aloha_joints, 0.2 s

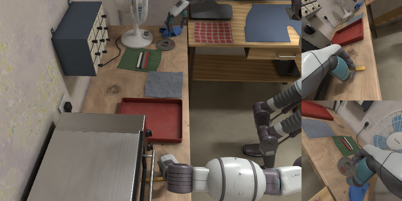R joints 85 79 -64 115 75 -51 11, 662 -380 933, 0 -1 -100, 89 45 0, 47, tips 21 24 153, 30 92 155, 6 92 155. L joints 54 62 -18 78 97 -80 -68, 679 571 840, 1 1 -100, -44 90 1, 11, tips 21 -46 152, 30 -72 154, 6 -81 153. Torso joints 436. Base. Camera 677 1075 1855, 8 -67 -74, -100 -7 -4
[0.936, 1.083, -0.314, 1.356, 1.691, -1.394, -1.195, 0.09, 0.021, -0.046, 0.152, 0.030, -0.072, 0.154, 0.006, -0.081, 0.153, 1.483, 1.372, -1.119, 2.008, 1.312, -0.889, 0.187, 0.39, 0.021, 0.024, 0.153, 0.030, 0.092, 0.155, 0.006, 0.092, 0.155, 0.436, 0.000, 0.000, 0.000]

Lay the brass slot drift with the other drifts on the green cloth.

[0.888, 1.111, -0.290, 1.400, 1.705, -1.363, -1.160, 0.00, 0.024, -0.071, 0.142, 0.029, -0.053, 0.146, 0.006, -0.075, 0.151, 1.483, 1.373, -1.119, 2.008, 1.312, -0.889, 0.188, 0.39, 0.021, 0.024, 0.153, 0.030, 0.092, 0.155, 0.006, 0.092, 0.155, 0.436, 0.000, 0.000, 0.000]
